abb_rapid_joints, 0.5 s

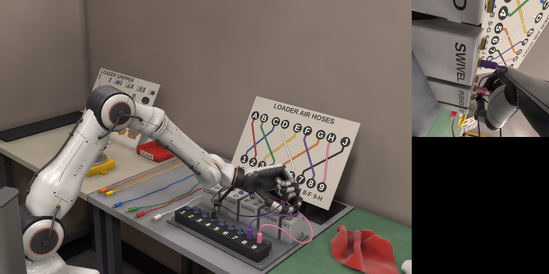R joints 40 32 102 72 -52 -94, 493 -621 110, -40 -83 -40, 86 -48 14, 0, tips 21 52 154, 26 78 157, 9 64 89, -15 61 79, -31 59 72. Torso joints 467. Base. Camera -938 -658 890, 91 21 -36, 23 -97 2
MoveAbsJ [40.3,31.8,102.4,71.9,-51.5,-94.2], vmax, fine, tool0;
g_MoveTo 0.0;
Set_thumb [21.2,52.5,153.8];
Set_index [26.0,78.4,156.8];
Set_middle [9.1,63.8,89.4];
Set_ring [-14.6,60.8,79.4];
Set_little [-31.1,59.0,72.0];
Set_torso [466.6];
Set_base [0.0,0.0,0.0];

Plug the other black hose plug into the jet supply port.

MoveAbsJ [40.4,31.6,102.0,72.6,-50.6,-97.5], vmax, fine, tool0;
g_MoveTo 9.6;
Set_thumb [25.0,44.2,155.0];
Set_index [25.0,88.7,156.5];
Set_middle [9.1,61.9,107.0];
Set_ring [-14.4,57.4,89.1];
Set_little [-29.7,55.4,83.9];
Set_base [0.0,0.1,0.0];
